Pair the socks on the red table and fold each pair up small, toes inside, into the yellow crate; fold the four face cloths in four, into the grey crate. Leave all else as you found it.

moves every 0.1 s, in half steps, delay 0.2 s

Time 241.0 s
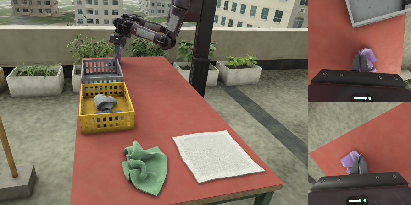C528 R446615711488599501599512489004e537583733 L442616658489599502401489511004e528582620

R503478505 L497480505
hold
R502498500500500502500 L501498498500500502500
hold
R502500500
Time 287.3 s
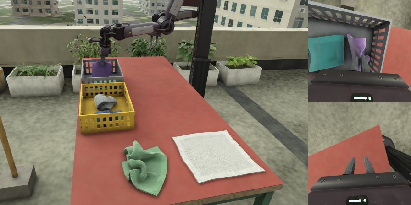C528 R508617734495600500600505493028e599544723 L425620608480597516476480595008e523557619

hold
hold
L502496501
hold
hold
hold
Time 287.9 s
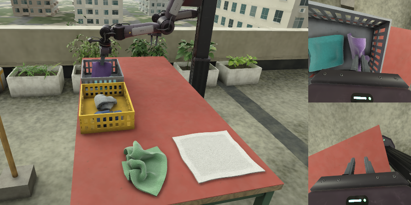C528 R508617734495600500600505493028e599544723 L425620608480597516476480595008e523557619

hold
L502488501500500500500
L501478504498500500500
L500468508496500499500
L499462513493500497500
L496462519491500498500
L494470528489502498500
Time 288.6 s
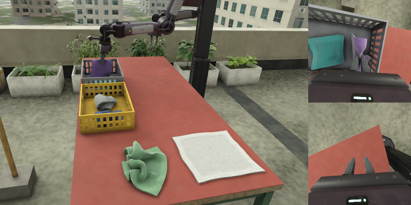C528 R508617734495600501600505493028e599544723 L425617609480597514476481595008e524557619

L494480534491500498500
L494488536493500497500
L495498532
L497504521
L500504510
